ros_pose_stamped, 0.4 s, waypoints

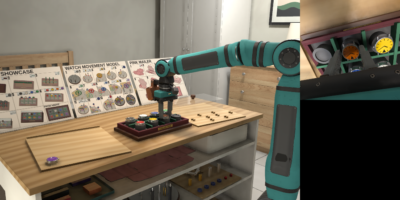R 583 -130 73, 0 0 -100, 42 91 0, 43. Base. Camera 47 1175 485, 42 -88 -23, -90 -43 1
pose: {position: {x: 0.5827, y: -0.1295, z: 0.0731}, orientation: {x: 0.215, y: 0.977, z: -0.001, w: 0.003}}
gripper: {position: 0.0427}
base: {forward: 0.0000, left: 0.0000, turn_left: 0.000}

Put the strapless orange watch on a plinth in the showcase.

pose: {position: {x: 0.5828, y: -0.1295, z: 0.0688}, orientation: {x: 0.215, y: 0.977, z: -0.001, w: 0.003}}
gripper: {position: 0.0397}
base: {forward: -0.0001, left: 0.0000, turn_left: 0.000}
